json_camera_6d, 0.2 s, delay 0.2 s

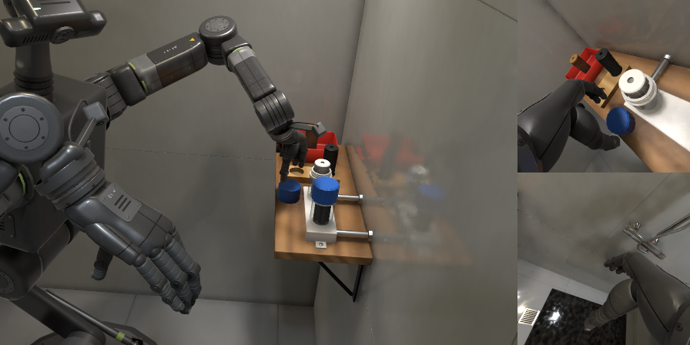R -137 130 568, -6 85 52, 98 15 -14, 96, tips 15 -12 123, 21 106 124, 4 106 125, -13 107 122, -28 104 102. L 82 -8 1188, -6 85 52, -46 44 -77, 73, tips 15 -3 125, 24 -90 126, 6 -91 125, -10 -40 66, -22 -39 60. Base. Camera 688, 6 -85 -52
{"right": {"position": [-0.137, 0.130, 0.568], "rotation": [0.194, -0.499, 0.845, 0.979, 0.151, -0.136], "gripper": 0.096, "thumb": [0.015, -0.012, 0.123], "index": [0.021, 0.106, 0.124], "middle": [0.004, 0.106, 0.125], "ring": [-0.013, 0.107, 0.122], "little": [-0.028, 0.104, 0.102]}, "left": {"position": [0.082, -0.008, 1.188], "rotation": [0.884, 0.287, -0.369, -0.464, 0.436, -0.771], "gripper": 0.073, "thumb": [0.015, -0.003, 0.125], "index": [0.024, -0.090, 0.126], "middle": [0.006, -0.091, 0.125], "ring": [-0.010, -0.040, 0.066], "little": [-0.022, -0.039, 0.060]}, "base": [0.000, 0.000, 0.000]}

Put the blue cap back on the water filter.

{"right": {"position": [-0.137, 0.130, 0.569], "rotation": [0.194, -0.499, 0.844, 0.979, 0.152, -0.135], "gripper": 0.096, "thumb": [0.015, -0.012, 0.123], "index": [0.021, 0.106, 0.124], "middle": [0.004, 0.106, 0.125], "ring": [-0.013, 0.107, 0.122], "little": [-0.028, 0.104, 0.102]}, "left": {"position": [0.081, 0.019, 1.204], "rotation": [0.884, 0.288, -0.369, -0.464, 0.436, -0.771], "gripper": 0.067, "thumb": [0.015, -0.009, 0.125], "index": [0.024, -0.087, 0.126], "middle": [0.006, -0.087, 0.125], "ring": [-0.010, -0.040, 0.066], "little": [-0.021, -0.039, 0.059]}, "base": [0.000, 0.000, 0.000]}
